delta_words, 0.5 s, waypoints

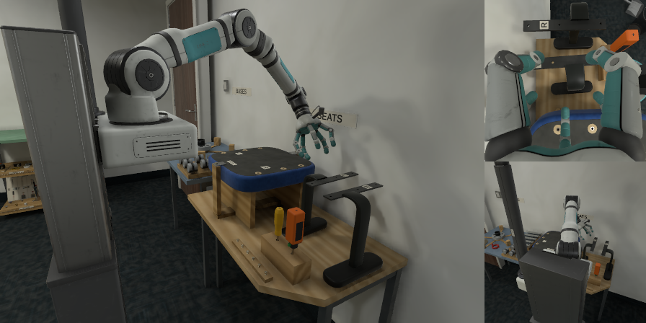R 293 260 997, 27 79 -55, -81 50 31, 109, tips 0 -63 146, 60 -19 147, 37 51 147, -37 51 147, -59 -20 147. Base. Camera 608, 0 30 96, 100 -1 0

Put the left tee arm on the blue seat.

R left 17 down 66 near 31 ccw 4 open 1t500500500i500500499m500500500r500500500l500500499
